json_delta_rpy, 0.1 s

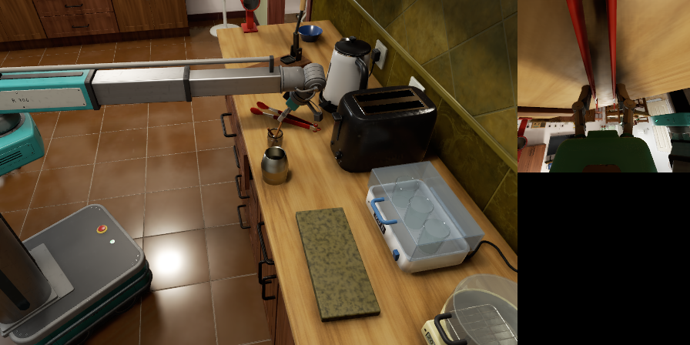R 784 -528 21, -12 47 -88, -97 -26 0, 35. Camera -23 -1247 785, 50 52 -69, 72 -69 0

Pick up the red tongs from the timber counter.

{"arm": {"position": {"x": 0.1, "y": 0.0, "z": 9.9}, "grip": 0.48}}
